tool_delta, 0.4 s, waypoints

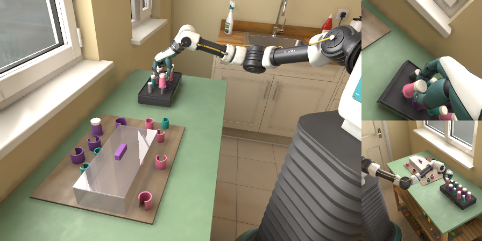R -64 469 1094, 0 100 0, -99 0 13, 23, tips 15 27 124, 24 66 125, 6 66 125, -10 43 56, -22 42 51. Base. Camera 616, 3 55 83, 100 -5 0

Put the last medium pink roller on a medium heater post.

R500500533500500500486t501512497i499495499m500493498r500499500l500500500 B500500500
